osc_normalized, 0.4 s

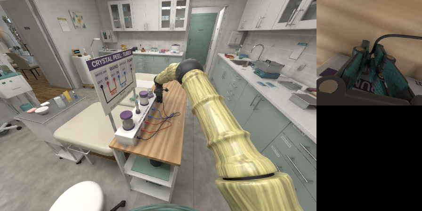R 1025 -187 52, 12 -7 -99, -90 41 -14, 12. Base. Camera 136 -16 623, 81 -14 -57, -17 -99 0

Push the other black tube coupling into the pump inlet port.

[0.019, 0.057, -0.003, 0.000, 0.000, 0.000, 0.99, 0.000, 0.000, -0.001]
